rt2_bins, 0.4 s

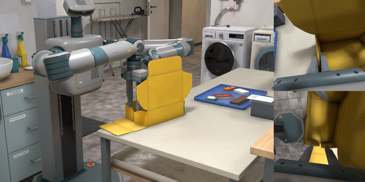R 532 -144 81, 0 1 -100, 97 -25 0, 50. L 583 78 35, 56 -14 -82, -24 -97 0, 12. Base. Camera 1411 -1330 570, -57 78 -28, 81 59 0

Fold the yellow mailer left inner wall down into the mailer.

0 128 128 128 128 128 128 156 128 128 128 128 128 128 255 128 128 128
